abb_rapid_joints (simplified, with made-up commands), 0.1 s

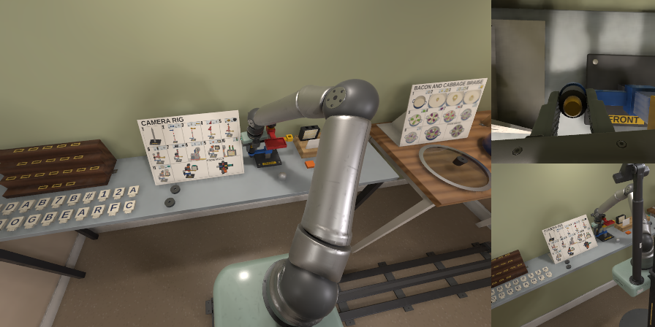R joints 32 45 43 101 -49 37 30, 625 0 87, 25 3 -97, 12 -99 0, 29. Torso joints 533. Base. Camera 9 137 720, 64 -11 -76, -17 -99 0
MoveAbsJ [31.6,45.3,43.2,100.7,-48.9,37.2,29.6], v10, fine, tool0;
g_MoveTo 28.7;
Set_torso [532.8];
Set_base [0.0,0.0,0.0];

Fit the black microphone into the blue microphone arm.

MoveAbsJ [31.4,45.4,42.9,100.8,-49.2,36.8,29.9], v30, fine, tool0;
g_MoveTo 1.5;
